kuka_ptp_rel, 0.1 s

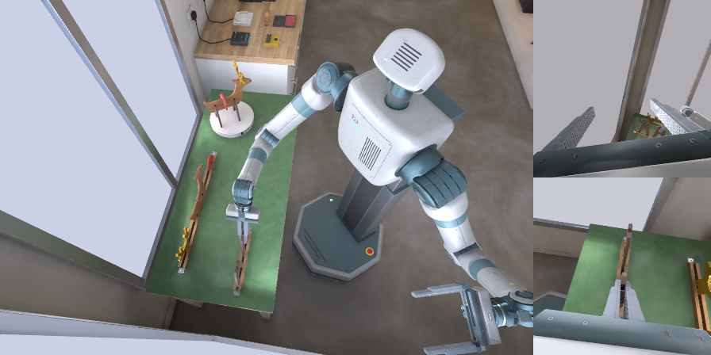R joints 27 21 -41 106 -143 81 -4, 588 -50 105, 31 38 -87, 78 -62 0, 8. L joints -24 21 83 133 -65 79 -15, 301 499 466, 92 -39 -7, -34 -88 34, 128. Torso joints 854. Base. Camera 649 359 1340, -21 -44 -87, -87 49 -4

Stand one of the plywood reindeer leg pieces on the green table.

R: PTP_REL {A1 0.46, A2 0.31, A3 0.26, A4 1.01, A5 0.56, A6 1.04, A7 0.50}
R: GRIP(0.0)
